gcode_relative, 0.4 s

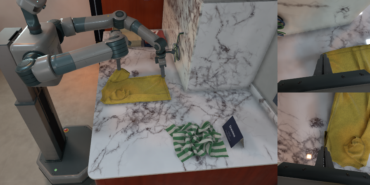R 473 170 98, 1 3 -100, -1 -100 -3, 3. L 793 136 45, 15 3 -99, 1 -100 -3, 3. Base. Camera 551 -1078 959, 4 75 -66, 100 -6 -1

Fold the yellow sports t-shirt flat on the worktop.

T1 G91 G1 X1.6 Y-59.0 Z1.4 A7.0 B0.0 C0.0 S0.0
T2 G91 G1 X-0.1 Y-16.9 Z1.0 A6.3 B-0.9 C-0.1 S0.0
